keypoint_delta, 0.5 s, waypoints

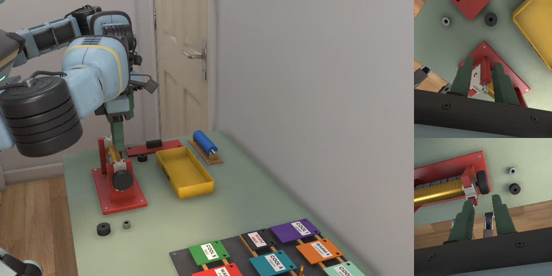R -204 400 866, 0 100 0, 36 0 -93, 27. L -231 414 1096, 1 100 0, 81 0 -59, 29. Base. Camera 1381, 0 41 91, 100 0 0

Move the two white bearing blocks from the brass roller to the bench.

R493513523500501501500501501 L466497439477500483520500516 B500500500
